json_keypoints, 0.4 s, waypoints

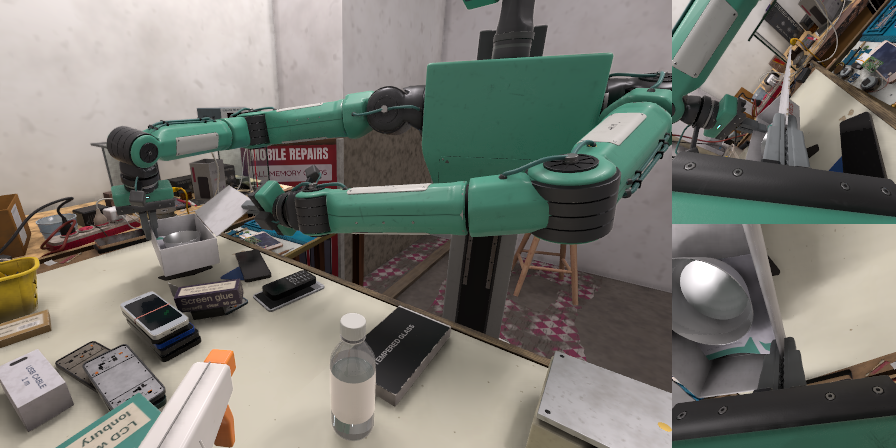R 440 -716 94, -14 -22 -96, 84 -55 0, 2. L 367 -486 161, -30 -94 -15, -43 28 -86, 1. Camera 934 -33 376, -86 -38 -35, -40 92 -2
{"right": {"points": [457.3, -689.5, 209.3, 430.9, -710.1, 93.5, 449.7, -722.4, 93.6]}, "left": {"points": [403.1, -372.7, 178.8, 362.4, -482.8, 151.7, 371.6, -488.6, 169.8]}}

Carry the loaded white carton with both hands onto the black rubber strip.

{"right": {"points": [457.1, -690.6, 197.7, 431.1, -711.3, 81.9, 448.2, -722.5, 81.9]}, "left": {"points": [401.9, -372.0, 167.6, 363.1, -482.6, 139.8, 372.0, -488.2, 157.3]}}
